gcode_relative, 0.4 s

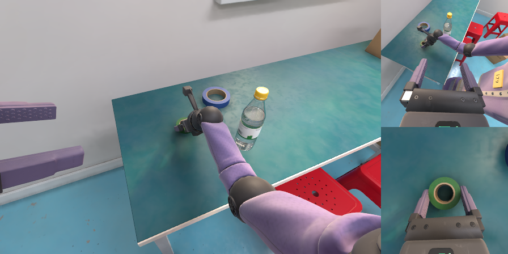R 538 -179 19, 67 14 -73, 21 -98 0, 61. L 283 51 353, 31 -82 -47, -94 -35 -2, 68. Camera 125 -29 489, 62 -25 -74, -37 -93 0

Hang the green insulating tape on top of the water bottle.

T1 G91 G1 X-7.3 Y-9.1 Z67.1 A-0.1 B0.1 C2.1 S49.0
